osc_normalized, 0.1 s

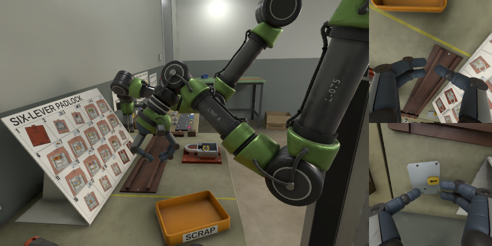R 649 -301 49, 0 -4 -100, -22 97 -4, 34, tips 0 -26 130, 12 25 131, -12 25 131. L 456 58 88, 0 0 -100, 95 33 0, 15, tips 0 17 129, 12 -15 131, -12 -15 131. Base. Camera 330 602 372, 8 -95 -30, -100 -8 -2

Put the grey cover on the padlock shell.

[0.000, 0.000, 0.000, 0.000, 0.000, 0.000, 0.46, 0.000, 0.000, 0.000, 0.000, 0.000, 0.000, 0.000, 0.000, 0.000, 0.000, 0.000, 0.000, 0.000, 0.000, 0.000, 0.76, 0.000, 0.000, 0.000, 0.000, 0.000, 0.000, 0.000, 0.000, 0.000, 0.000, 0.000, 0.000]
